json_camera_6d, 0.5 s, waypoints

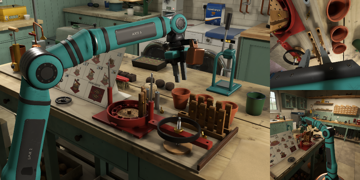R 191 -49 1275, 16 96 21, 73 -26 63, 34. Camera 660, 0 -92 -39
{"arm": {"position": [0.191, -0.049, 1.275], "rotation": [-0.663, -0.055, 0.747, 0.732, -0.260, 0.630], "gripper": 0.034}}

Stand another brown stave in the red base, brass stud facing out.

{"arm": {"position": [0.246, -0.006, 1.285], "rotation": [-0.754, -0.056, 0.654, 0.638, -0.302, 0.709], "gripper": 0.034}}
